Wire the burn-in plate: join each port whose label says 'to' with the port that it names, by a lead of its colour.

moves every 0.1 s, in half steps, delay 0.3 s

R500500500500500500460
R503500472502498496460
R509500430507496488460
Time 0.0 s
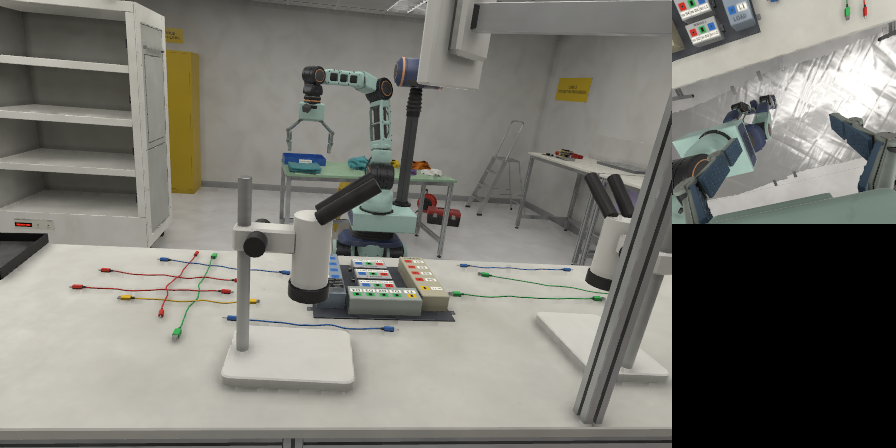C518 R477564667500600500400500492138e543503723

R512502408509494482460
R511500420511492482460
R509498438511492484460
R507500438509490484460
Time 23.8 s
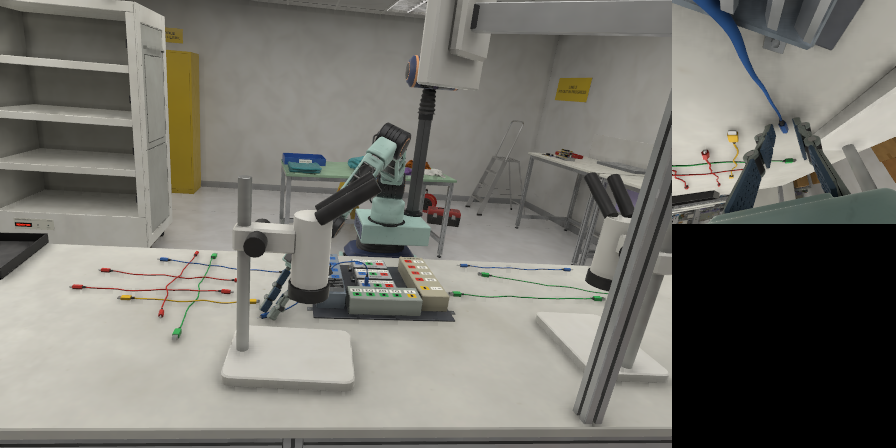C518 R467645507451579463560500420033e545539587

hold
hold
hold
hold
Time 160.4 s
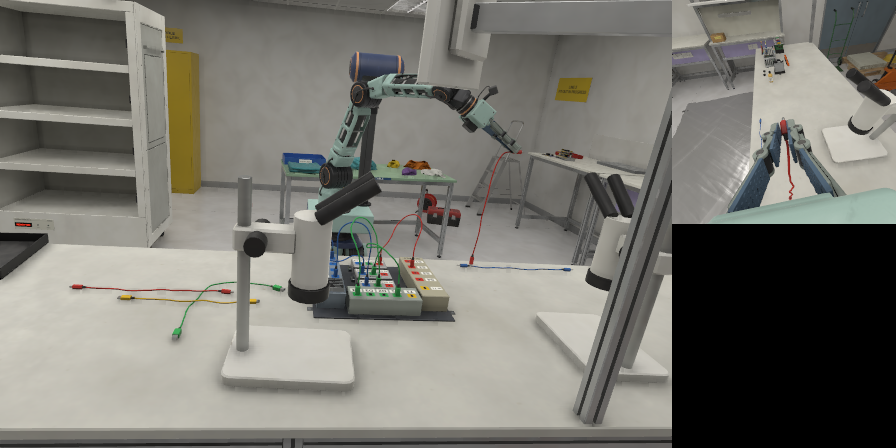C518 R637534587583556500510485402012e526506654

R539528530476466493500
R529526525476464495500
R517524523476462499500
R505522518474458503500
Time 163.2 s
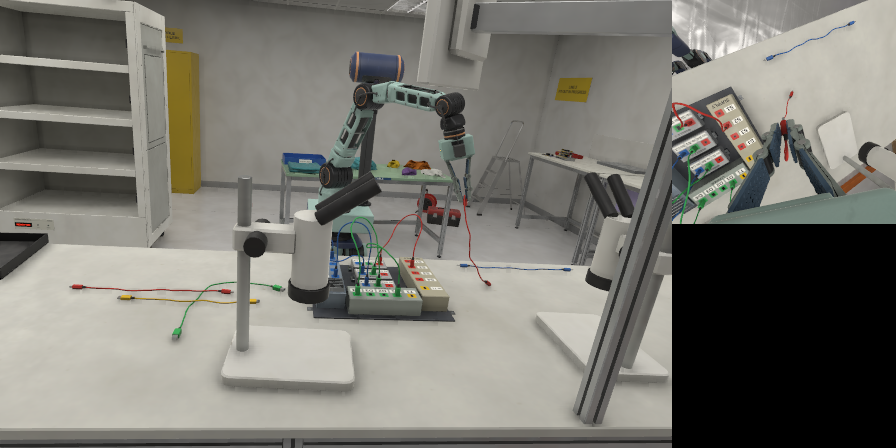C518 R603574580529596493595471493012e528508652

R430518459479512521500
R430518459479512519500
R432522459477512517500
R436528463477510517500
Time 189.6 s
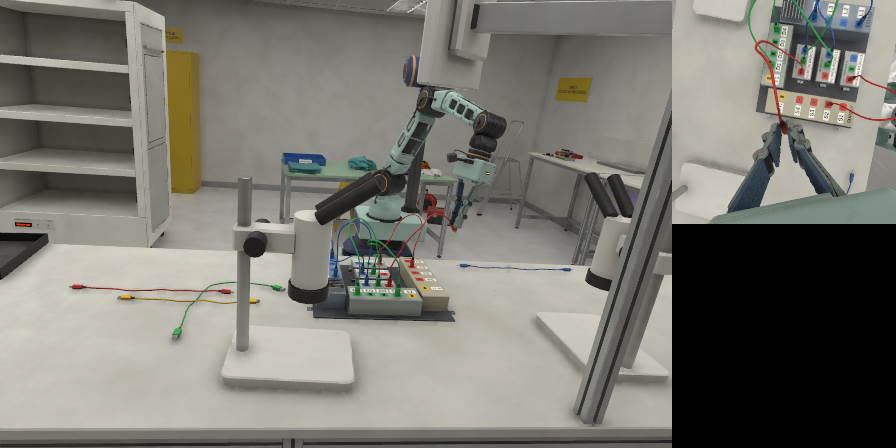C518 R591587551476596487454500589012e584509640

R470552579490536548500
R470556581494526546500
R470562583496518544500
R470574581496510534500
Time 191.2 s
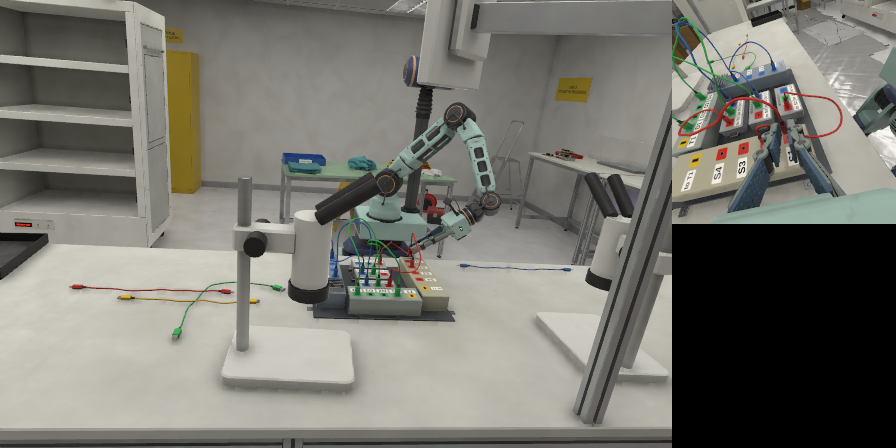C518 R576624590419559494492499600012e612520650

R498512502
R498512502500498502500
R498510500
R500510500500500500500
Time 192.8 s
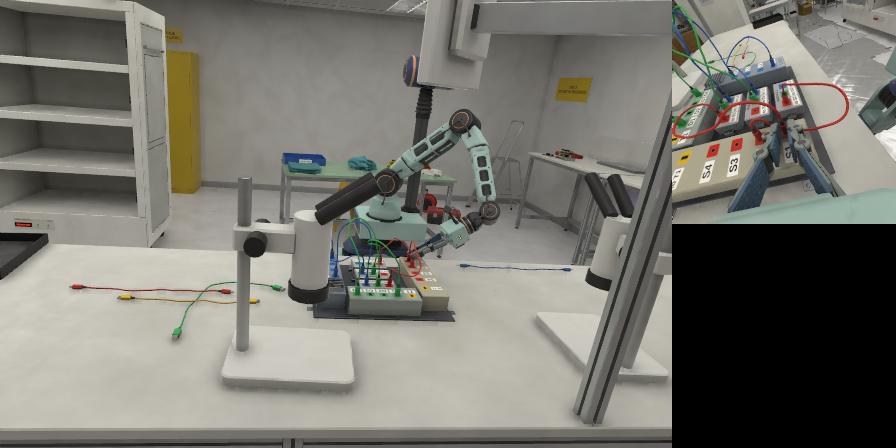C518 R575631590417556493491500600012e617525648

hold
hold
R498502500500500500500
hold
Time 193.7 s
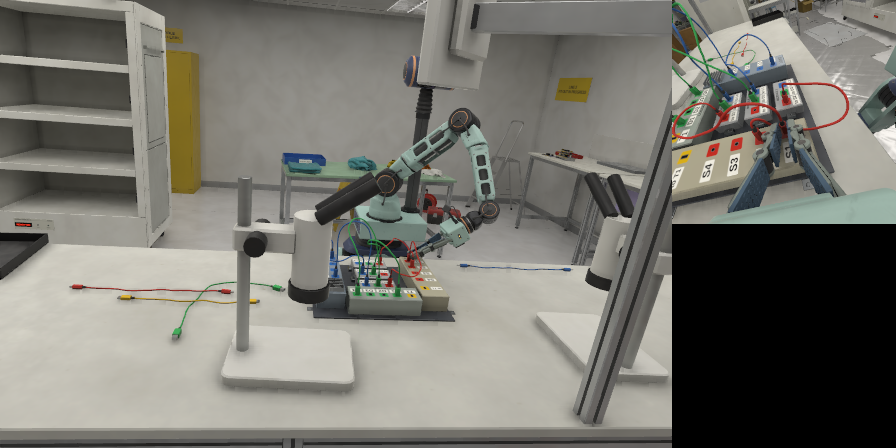C518 R575631590418557493491500600012e616525649

R498526500
R498530500
R500502498500500500500
hold
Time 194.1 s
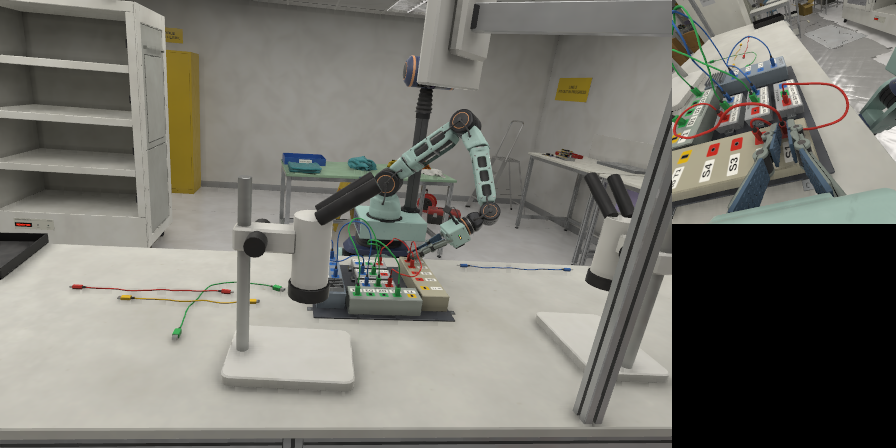C518 R575631590417556493491500600012e617526649

R498496498
hold
hold
hold
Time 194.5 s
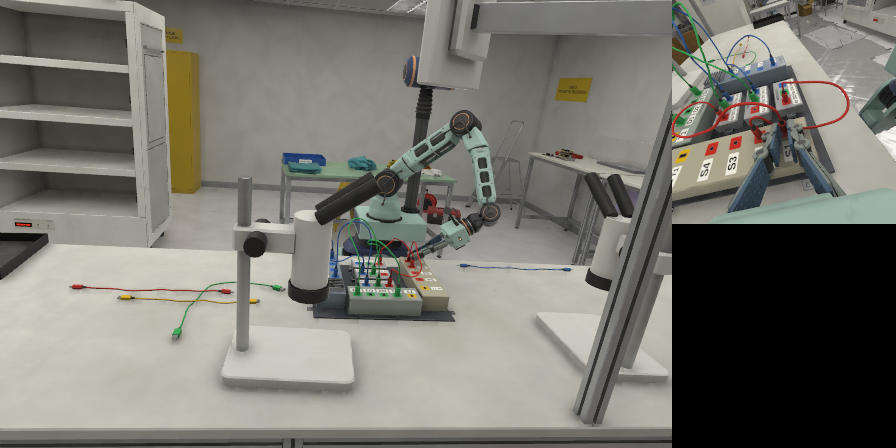C518 R575632590417556493491499600012e618526649

R500500500500500500500
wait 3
R500500500500500500511
hold
hold
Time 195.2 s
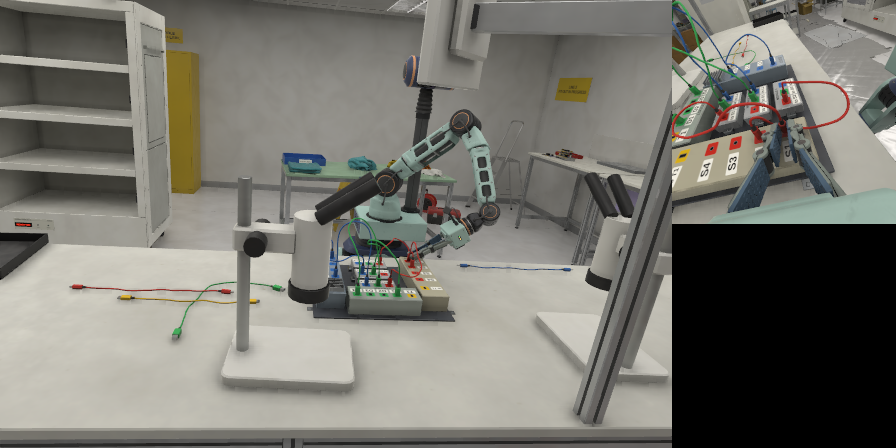C518 R575632590418556493491499600012e617526648

hold
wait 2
R498496500
R496490498500500502477
hold
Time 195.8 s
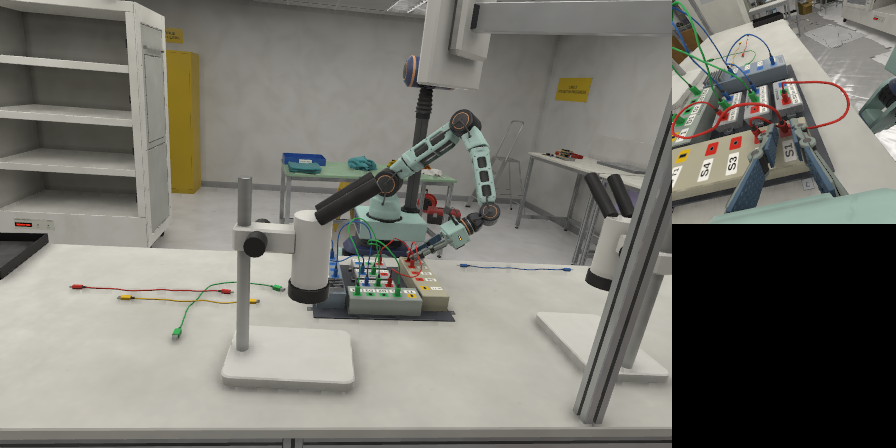C518 R575632590418556493491499600023e617526648

hold
hold
hold
hold
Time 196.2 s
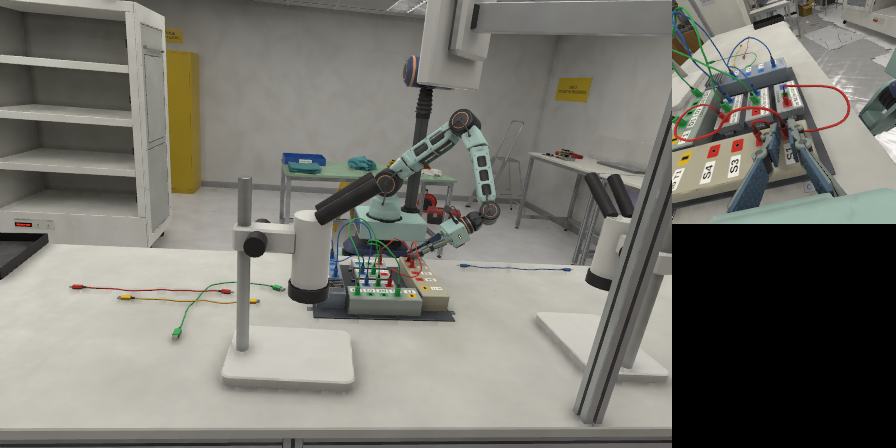C518 R575630590417556493491499600013e617525649

hold
R500496500
R500490500
R502484500
R502480500
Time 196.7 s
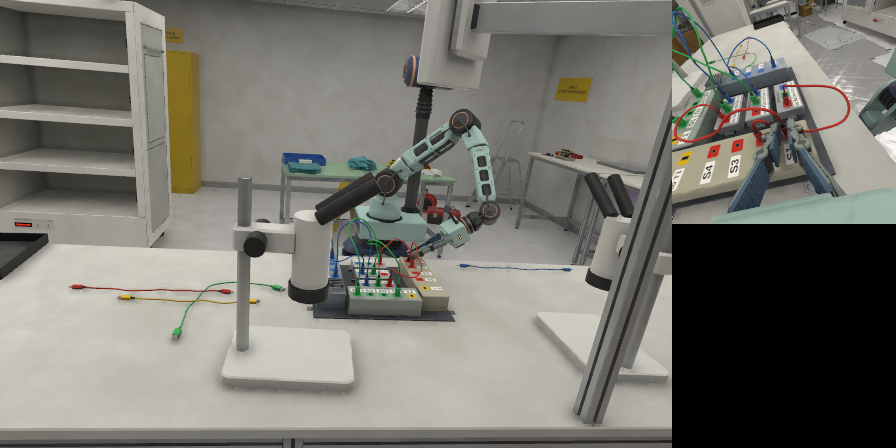C518 R575630590417556493491499600012e617525649

R504474500
R508474502
R514482503
R524486501
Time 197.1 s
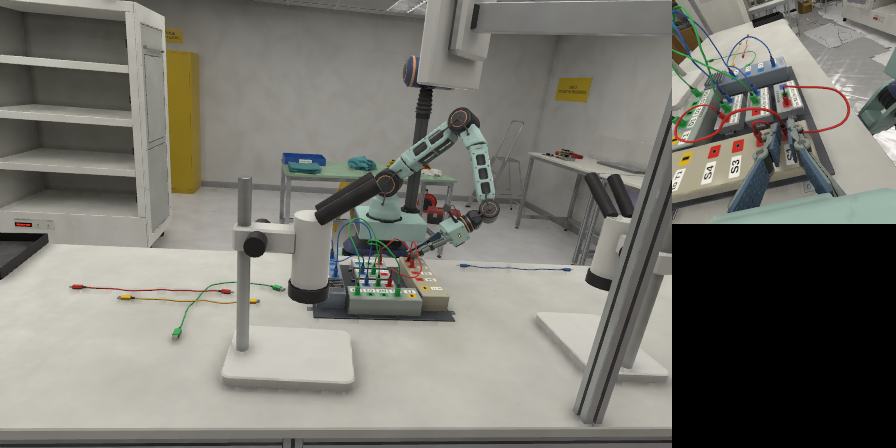C518 R575630590418557493491499600012e616524649

R536488504
R540492504
R542494504
R538496504
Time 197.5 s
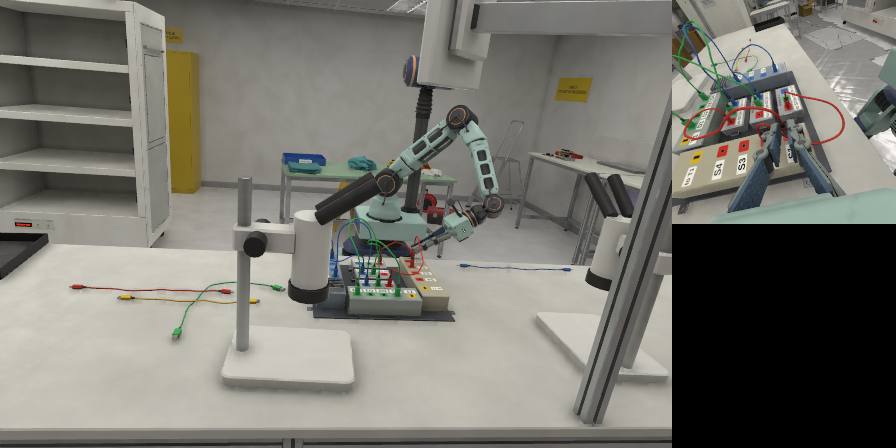C518 R578624590417556493491499600012e615522651

R522498503
hold
hold
hold
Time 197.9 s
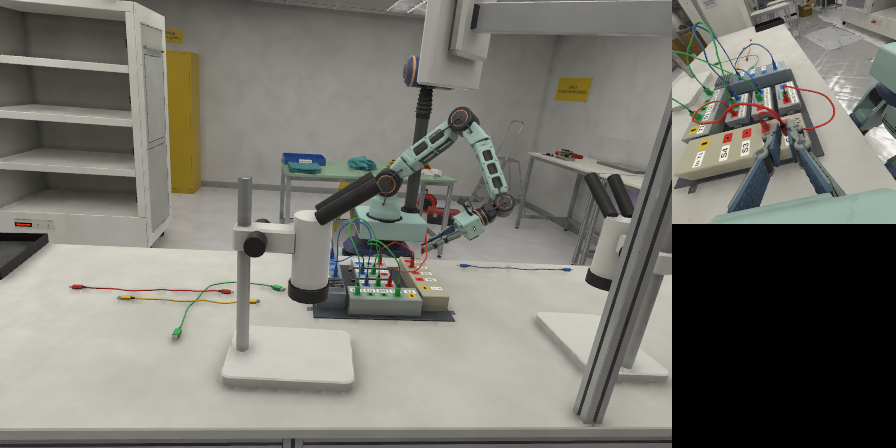C518 R587622591417555493491499600012e617524652

hold
R488512497496500490500
R476524493495500484500
R470522493497500488500
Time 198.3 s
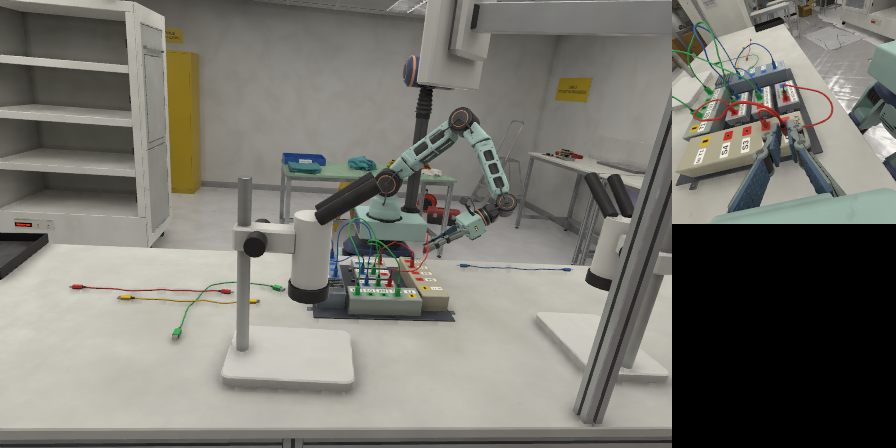C518 R587622591417556493491499600012e617524652

R472516495
R472510497
R468504497
R464500496
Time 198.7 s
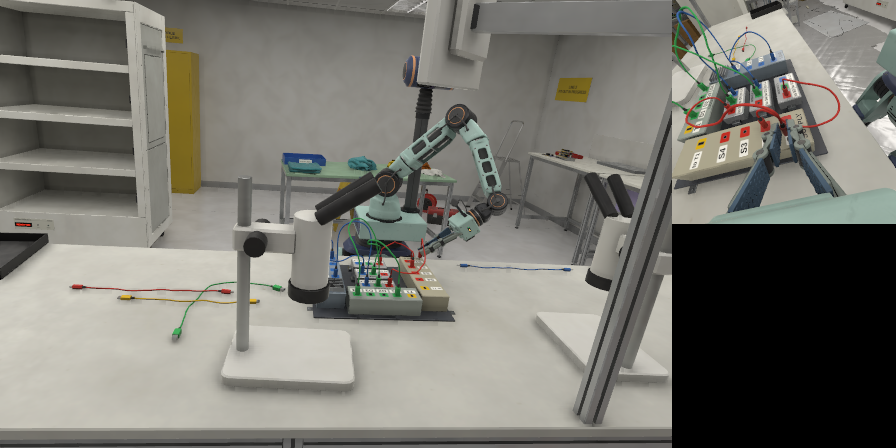C518 R583626590422562492491502600012e614522652

R464498496
R464500496
R464500496
R466498496
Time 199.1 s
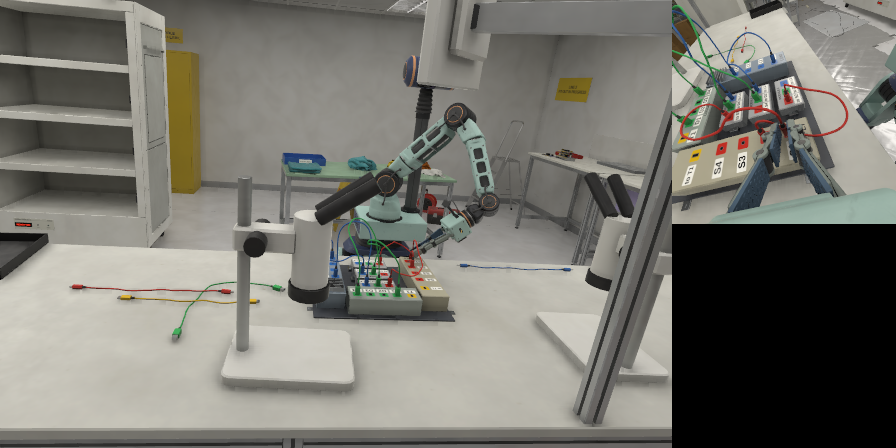C518 R576627589422562492491502600012e612520651

R468498499
R474500499
R484500499
R502498502
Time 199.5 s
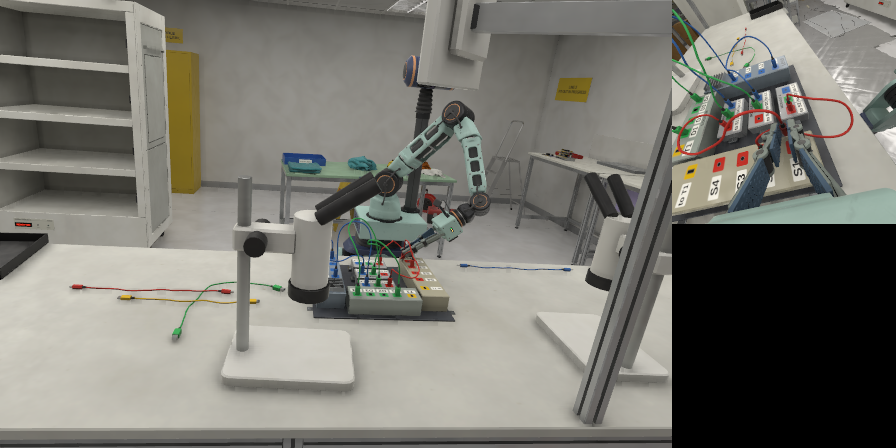C518 R568627588422562492491502600012e610519650

R518496503
R532494503
R538492506
R534492506
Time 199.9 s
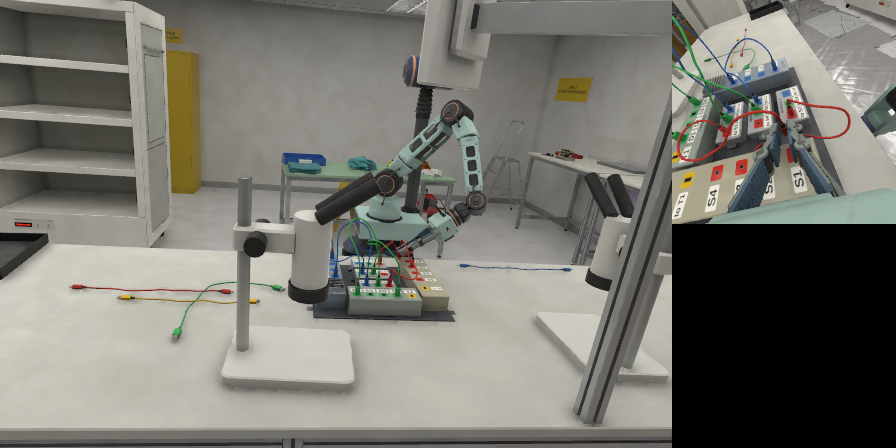C518 R566627588422562492491502600012e609518650

R526492505
R514496503
hold
hold
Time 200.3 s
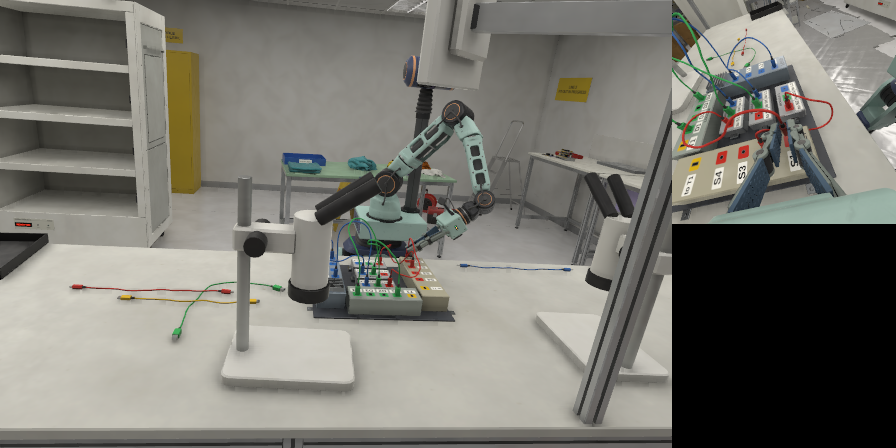C518 R573625590422562492491502600012e610518651

hold
R500502500
R500506500
R500510500
R500512502
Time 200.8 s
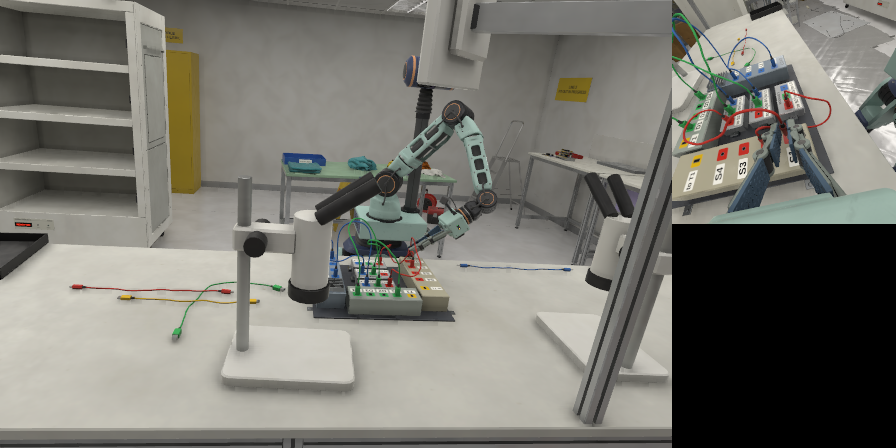C518 R574625590422562492491502600012e610519652

R500512502502500498500
R500510500
R500510500
R500512500
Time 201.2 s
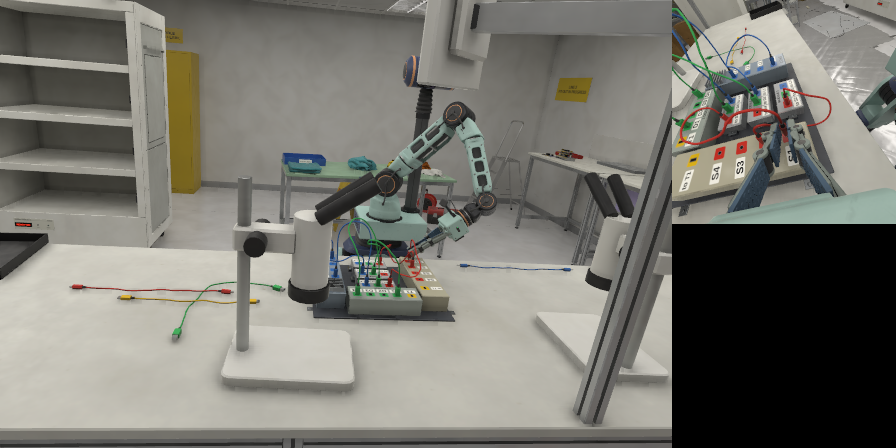C518 R574627590422562492491502600012e611520651

R500514500
R502518500
R502520500
R502522500
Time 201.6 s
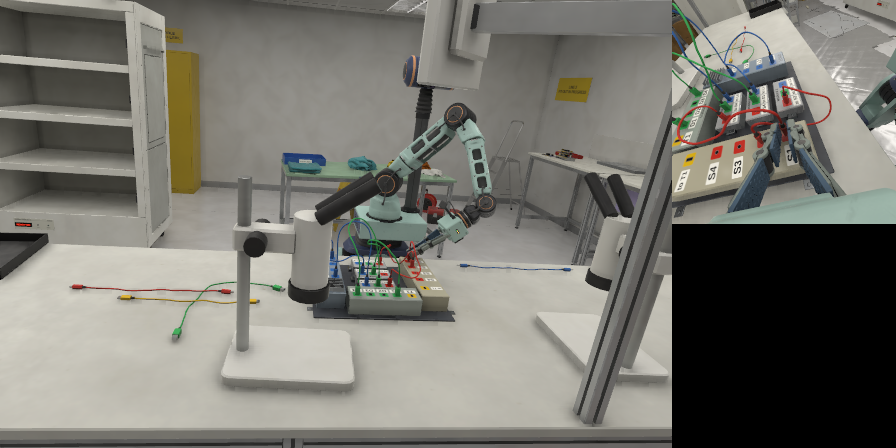C518 R574629590422562492491502600012e612521650

R500524500
R502524500500500496500
R500500498500500500500
R502500498500500496500
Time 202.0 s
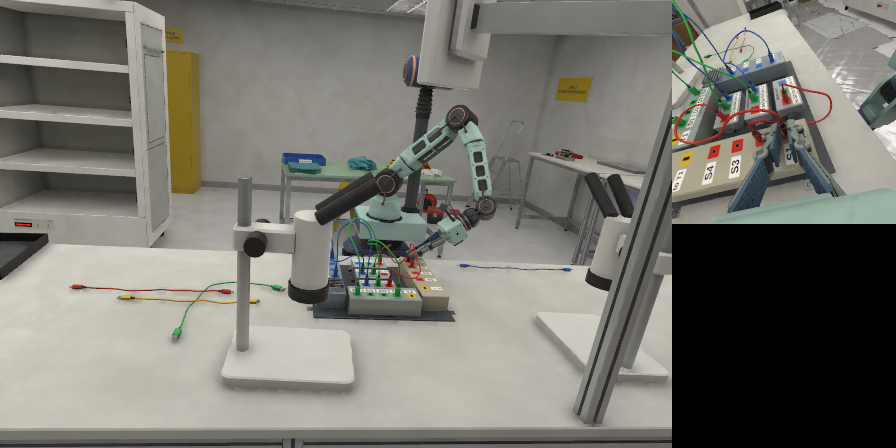C518 R574630590421561492491502600012e614522650

R502498500500500496500
hold
hold
hold
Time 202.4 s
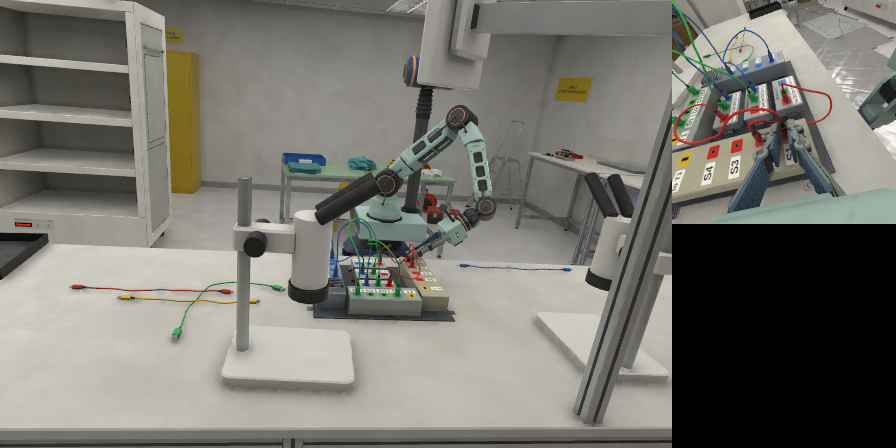C518 R574631590421561492491501600012e614522650

R502500500500500498511
hold
hold
hold
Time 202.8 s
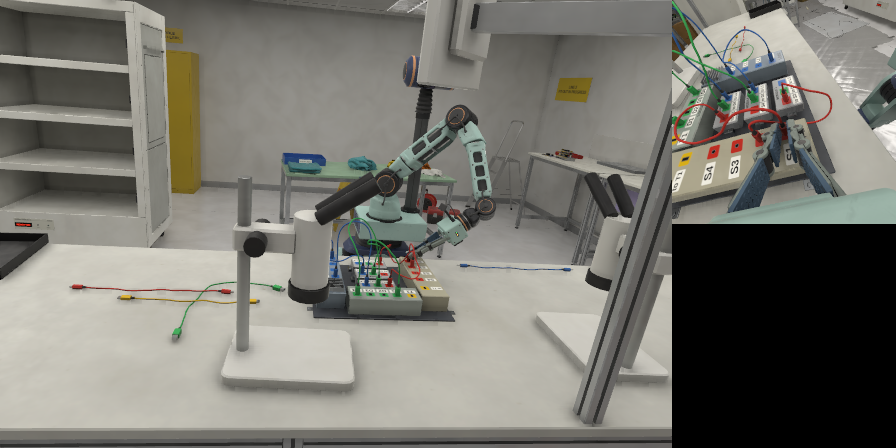C518 R574631590421561492491501600012e614522650

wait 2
R518470503501500486500
R534440504503502472500
R524430503508504456500
R508436498514506447500
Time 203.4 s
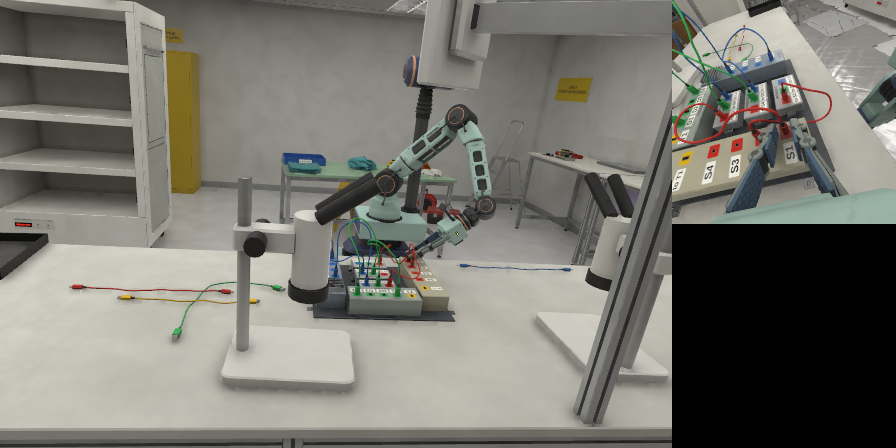C518 R574631590422562492491501600024e613522650

R498440496521510441500
R496440496527512441500
R496434496531508443500
R496424494530504449500
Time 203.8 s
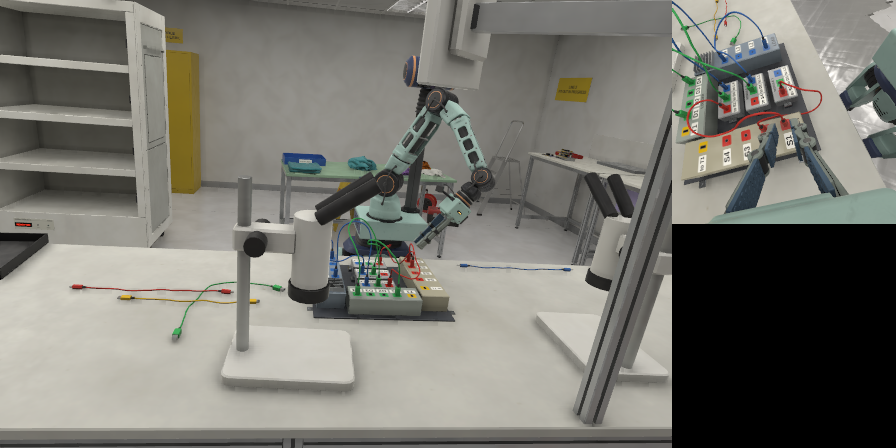C518 R579617590444583498494498600024e590507655

R494406494524500465500
R490396492519492481513
R473408483513478481500
R451432468509468474500
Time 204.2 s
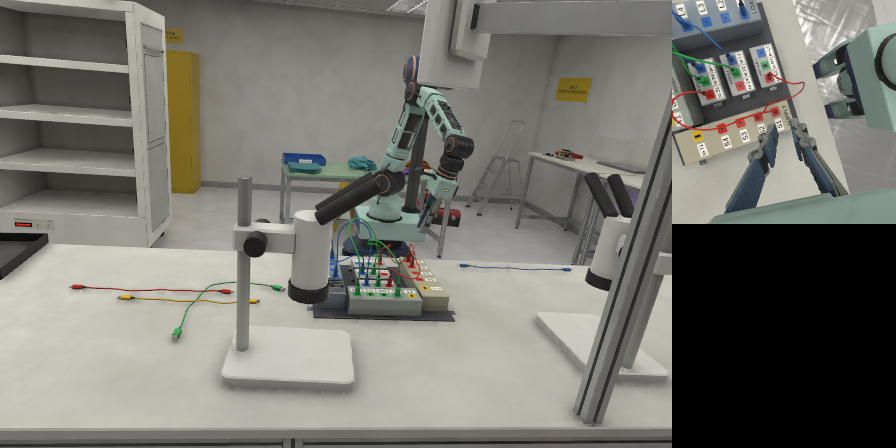C518 R578602590483597520495479598023e573502654

R430464457499460468500
R420492450490452465500
R418504450485448467500
R422504452485446473500e494512460
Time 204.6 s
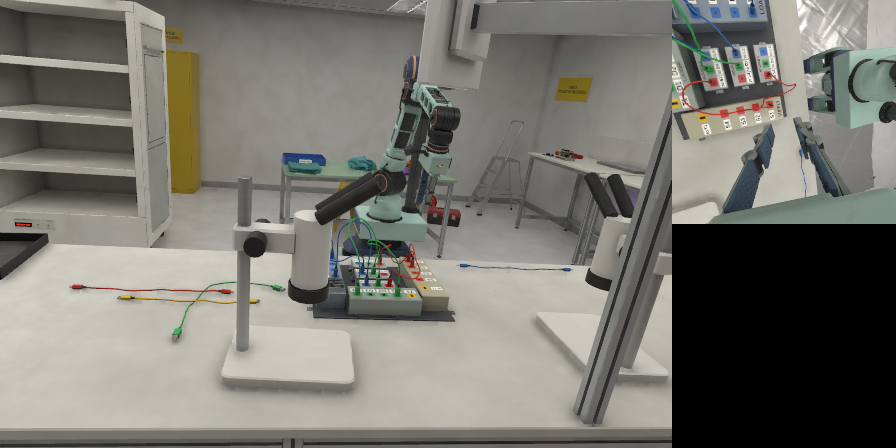C518 R573582586498596528477473593037e570502652

R426502451485444479500
R430502453489444485500
R428504453499444488500
R428506449508442490500
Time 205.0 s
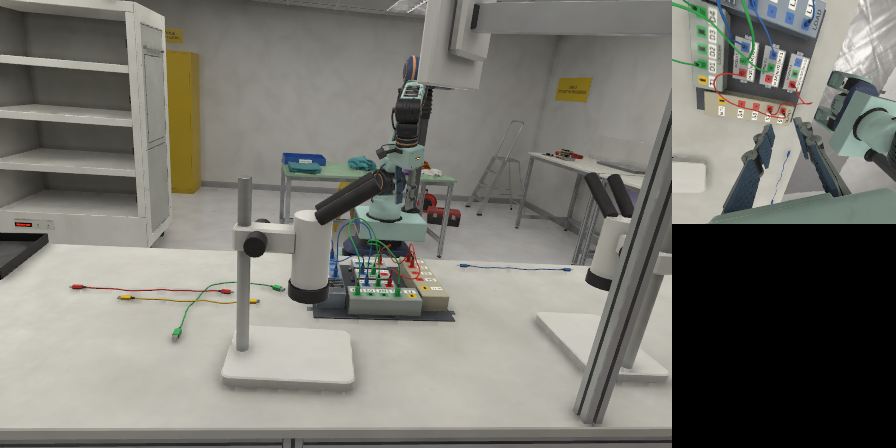C518 R558581576512597521444489582037e567503644

R430506447516442493500
R432506449516440497500
R432504453508440502500
R432502453500438508500
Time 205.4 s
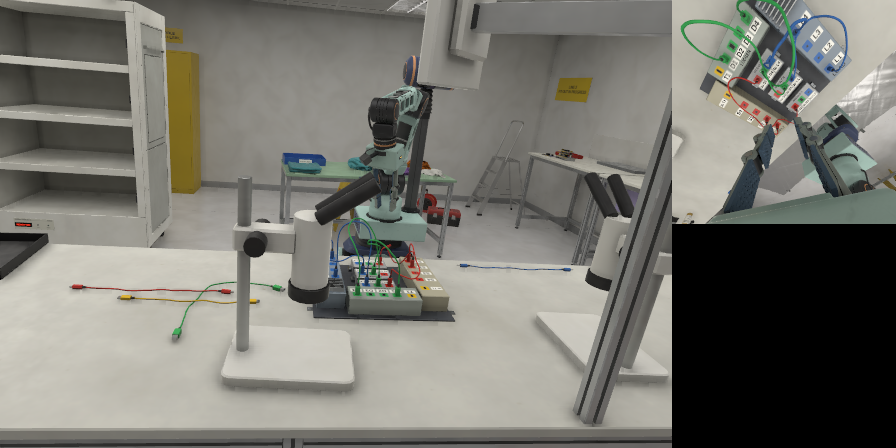C518 R540581564514596525412501548037e563511627

R436500455495436514500
R438502453497434518500
R436504451507432518500
R436508449517436521500
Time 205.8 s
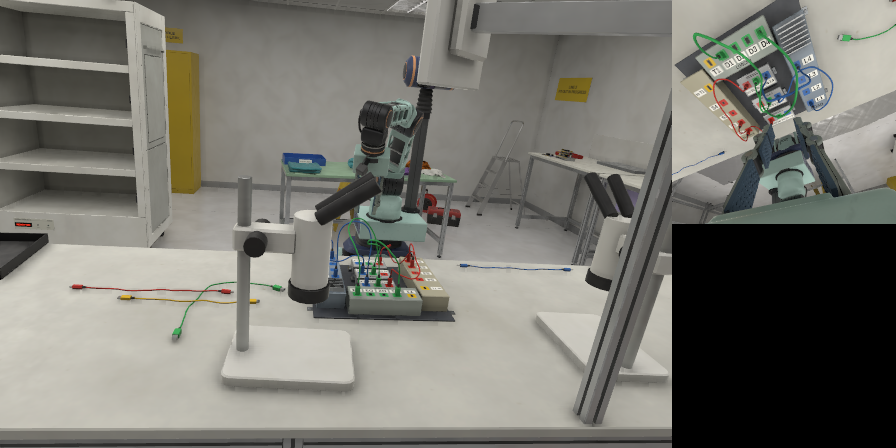C518 R525581553500594534400498505037e557524610

R434516449521436521500
R436518451523438521500
R438522455523442521500
R438526453525446519500
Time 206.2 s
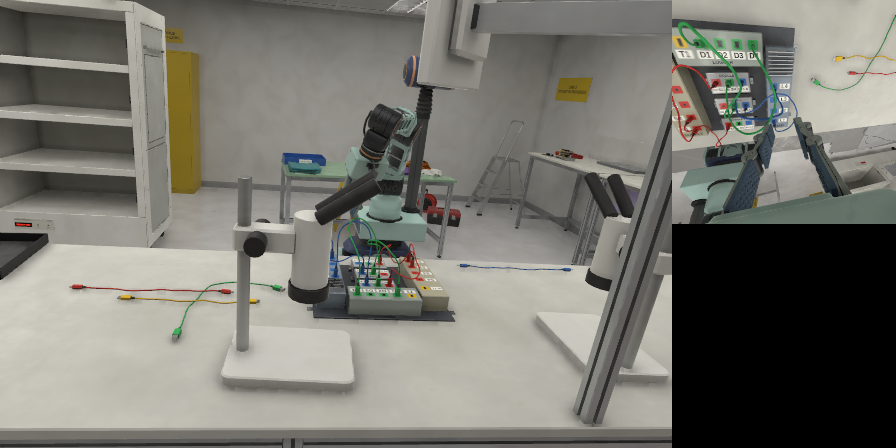C518 R511582543472591532410488457037e556532603

R438532453525446519500
R438536455521448517500
R440540459521454515500
R440544459521456513500
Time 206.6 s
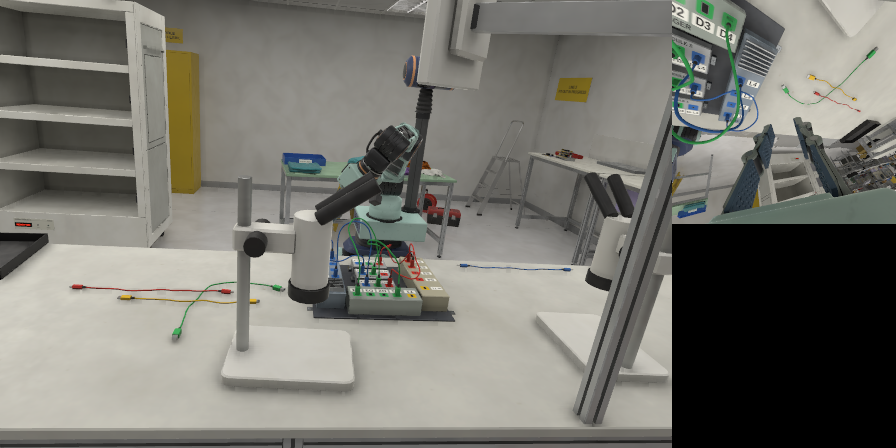C518 R497587533447579530439489422037e556542596

R438552455513454515500e520500499
R438556459505450516500
R438562459499454514500
R436570457498462510500
